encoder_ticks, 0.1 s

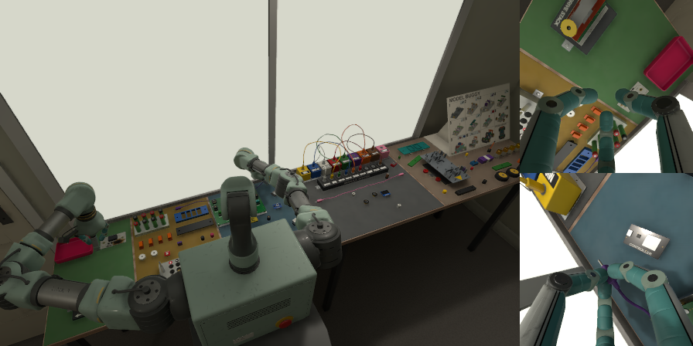R joints 69 15 -70 42 68 -111 -42, 680 -326 59, 14 -55 -82, -20 80 -57, 4, tips 0 -6 143, 12 3 145, -10 3 145. L joints 87 66 -82 106 122 -121 -30, 470 422 199, 6 16 -99, 34 93 17, 26, tips 0 21 147, 18 -10 146, -18 -10 147. Torso joints 426. Base. Camera -344 92 1099, 70 -25 -67, -36 -93 -2
2834,2220,1257,2526,2817,784,1568,4,0,-6,143,12,3,145,-10,3,145,3041,2795,1110,3250,3439,666,1712,26,0,21,147,18,-10,146,-18,-10,147,426,0,0,2048

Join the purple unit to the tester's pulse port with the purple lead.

2840,2225,1266,2548,2832,750,1585,0,0,-4,142,-7,0,134,10,-1,134,3041,2796,1110,3249,3439,666,1712,26,0,21,147,18,-10,146,-18,-10,147,426,0,0,2048
